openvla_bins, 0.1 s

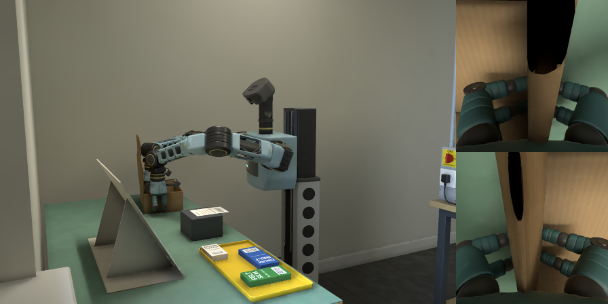R -344 210 1865, 1 99 15, 28 14 -95, 16, tips 19 -15 106, 19 18 108, -19 17 108, -19 -14 105. L -279 244 1654, 0 99 14, 28 13 -95, 2, tips 19 13 107, 19 -6 107, -19 -6 107, -19 12 107. Base. Camera 456, -1 -99 -13

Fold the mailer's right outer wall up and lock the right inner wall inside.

128 128 128 128 128 128 0 128 128 128 128 128 128 128 127 127 128 128 128 128 128 128 128 128 128 0 128 128 128 128 128 128 128 128 128 128 128 128 128 128 128
